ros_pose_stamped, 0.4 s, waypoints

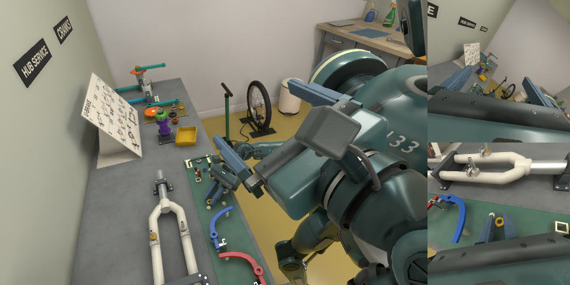R 421 -193 849, 63 49 -61, 62 -79 0, 20. L 338 69 1357, 38 -92 -7, -85 -37 38, 110. Base. Camera 403 309 1518, -1 -77 -63, -100 6 -5
right_pose: {position: {x: 0.4213, y: -0.1934, z: 0.8486}, orientation: {x: -0.847, y: -0.294, z: -0.419, w: 0.143}}
right_gripper: {position: 0.0199}
left_pose: {position: {x: 0.3384, y: 0.0691, z: 1.3573}, orientation: {x: 0.675, y: -0.282, z: 0.480, w: 0.484}}
left_gripper: {position: 0.1100}
base: {forward: 0.0000, left: 0.0000, turn_left: 0.000}

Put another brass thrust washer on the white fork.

right_pose: {position: {x: 0.4332, y: -0.1779, z: 0.9216}, orientation: {x: -0.826, y: -0.350, z: -0.409, w: 0.169}}
right_gripper: {position: 0.0169}
left_pose: {position: {x: 0.3382, y: 0.0692, z: 1.3574}, orientation: {x: 0.675, y: -0.282, z: 0.480, w: 0.484}}
base: {forward: 0.0004, left: 0.0003, turn_left: 0.000}
